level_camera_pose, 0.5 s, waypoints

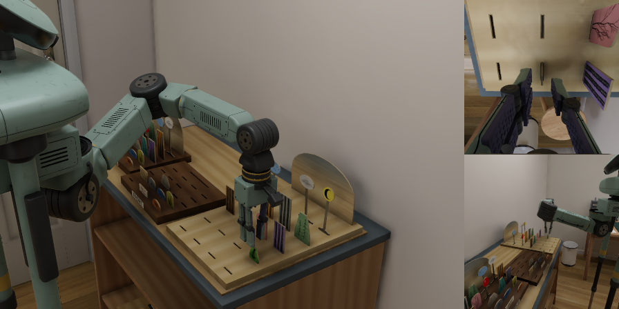R 56 686 1047, -1 100 0, 83 1 55, 24. Base. Camera 784, 0 42 91, 100 -1 0
R514672512499600500583501555024 B500500500

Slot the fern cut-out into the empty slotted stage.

R515674511500600500583500555024 B499500500
